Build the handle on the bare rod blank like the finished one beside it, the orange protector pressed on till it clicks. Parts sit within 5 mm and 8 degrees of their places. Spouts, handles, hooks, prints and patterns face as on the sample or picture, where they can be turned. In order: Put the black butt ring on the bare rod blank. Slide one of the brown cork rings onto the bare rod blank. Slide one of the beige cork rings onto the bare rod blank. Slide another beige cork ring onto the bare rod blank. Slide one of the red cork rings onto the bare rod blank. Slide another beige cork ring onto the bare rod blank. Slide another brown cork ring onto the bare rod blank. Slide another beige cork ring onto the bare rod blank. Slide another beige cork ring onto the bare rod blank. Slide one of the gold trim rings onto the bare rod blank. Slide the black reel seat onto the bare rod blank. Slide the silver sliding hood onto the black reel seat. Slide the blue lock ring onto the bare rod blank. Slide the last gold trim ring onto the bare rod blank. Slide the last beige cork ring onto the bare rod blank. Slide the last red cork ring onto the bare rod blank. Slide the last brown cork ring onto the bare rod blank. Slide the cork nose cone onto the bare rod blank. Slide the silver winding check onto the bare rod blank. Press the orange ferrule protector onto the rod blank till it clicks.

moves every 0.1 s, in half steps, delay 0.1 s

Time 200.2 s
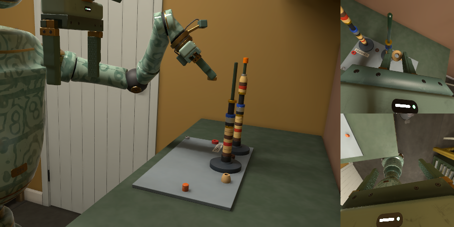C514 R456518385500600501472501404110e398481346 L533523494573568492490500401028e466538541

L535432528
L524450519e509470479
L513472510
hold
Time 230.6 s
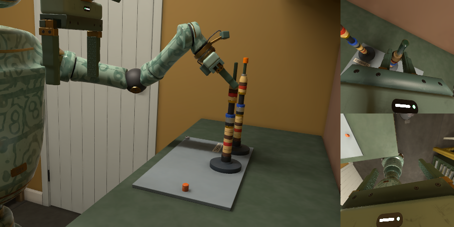C514 R456518384500600501472501404110e398481346 L551533500573567493490500400028e466539540

L500498500
L494496502
L474500506
L453510516500502500492
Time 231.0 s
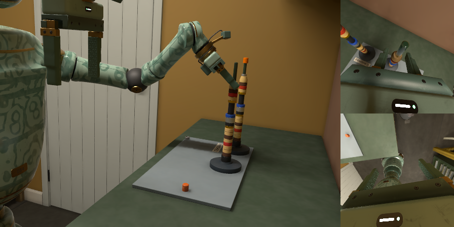C514 R456518384500600501472501404110e398481346 L551533500572569493490500400046e466539539

L440528535
L433546551500500500500
L435558563
L443564569500498500500
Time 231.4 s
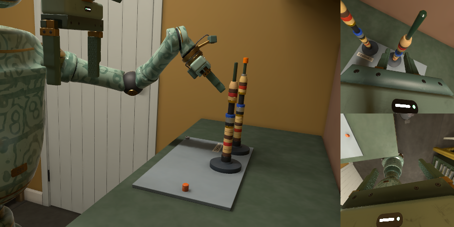C514 R456518384500600501472501404110e398481346 L540538506573568493489501401038e460544551

L451566575
L459566579500496500500
L463568583e418500577
L469566584498496501500
